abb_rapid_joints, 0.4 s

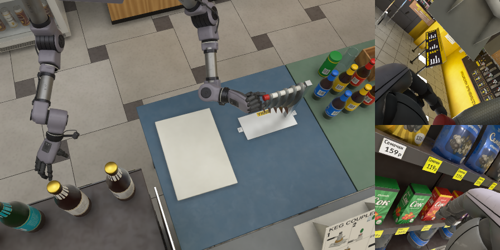R joints 3 -3 80 153 38 -141, 525 -172 45, 21 -1 -98, 89 -40 20, 96, tips 15 -12 123, 26 105 124, 5 106 125, -16 106 122, -40 102 103. L joints -21 33 77 -79 -76 43, 280 658 272, -33 93 14, -93 -30 -21, 7, tips 14 -30 124, 22 -61 125, 5 -44 64, -12 -42 57, -28 -39 52. Torso joints 629. Base. Camera 913 346 1340, -42 1 -91, -4 100 3
T_ROB_R: MoveAbsJ [2.7,-3.1,79.8,152.6,38.1,-141.0], vmax, fine, tool0;
T_ROB_R: g_MoveTo 96.0;
T_ROB_R: Set_thumb [15.1,-12.1,123.1];
T_ROB_R: Set_index [25.9,105.4,124.4];
T_ROB_R: Set_middle [5.0,106.3,125.3];
T_ROB_R: Set_ring [-16.1,106.2,121.7];
T_ROB_R: Set_little [-39.7,102.0,103.2];
T_ROB_L: MoveAbsJ [-20.6,33.1,76.7,-79.4,-76.2,42.7], vmax, fine, tool0;
T_ROB_L: g_MoveTo 7.2;
T_ROB_L: Set_thumb [13.8,-30.4,124.0];
T_ROB_L: Set_index [21.7,-61.4,125.3];
T_ROB_L: Set_middle [5.0,-43.7,64.0];
T_ROB_L: Set_ring [-11.6,-41.7,56.6];
T_ROB_L: Set_little [-27.5,-39.2,51.5];
Set_torso [629.0];
Set_base [0.0,0.0,0.0];

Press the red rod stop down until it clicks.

T_ROB_R: MoveAbsJ [2.8,-2.9,79.8,152.7,38.2,-141.1], vmax, fine, tool0;
T_ROB_R: Set_thumb [15.0,-12.0,123.1];
T_ROB_L: MoveAbsJ [-20.1,32.1,77.2,-80.1,-76.3,41.8], vmax, fine, tool0;
T_ROB_L: g_MoveTo 0.0;
T_ROB_L: Set_thumb [17.8,-48.4,118.0];
T_ROB_L: Set_index [20.7,-43.7,118.4];
T_ROB_L: Set_middle [5.0,-44.7,62.2];
T_ROB_L: Set_ring [-11.6,-42.2,56.0];
T_ROB_L: Set_little [-27.2,-39.1,51.6];
Set_base [0.0,0.1,0.0];
